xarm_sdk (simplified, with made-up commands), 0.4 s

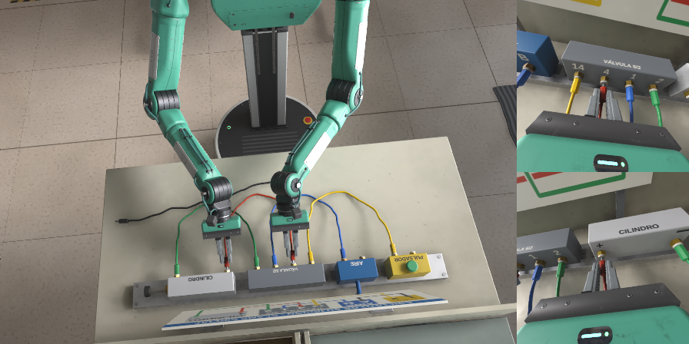R 780 -187 70, 83 3 -56, 4 -100 0, 12. L 776 11 66, 82 1 -58, 1 -100 0, 12. Base. Camera 1094 -60 1326, -42 -1 -91, 8 100 -4
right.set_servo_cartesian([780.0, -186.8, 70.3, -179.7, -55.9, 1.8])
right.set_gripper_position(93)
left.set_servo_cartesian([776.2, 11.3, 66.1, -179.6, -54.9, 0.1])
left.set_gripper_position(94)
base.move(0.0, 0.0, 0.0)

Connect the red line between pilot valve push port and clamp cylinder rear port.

right.set_servo_cartesian([783.8, -186.9, 70.0, -179.6, -56.1, 1.7])
right.set_gripper_position(0)
left.set_servo_cartesian([780.1, 11.3, 66.1, -179.6, -55.0, 0.2])
left.set_gripper_position(0)
base.move(-0.1, 0.0, 0.0)
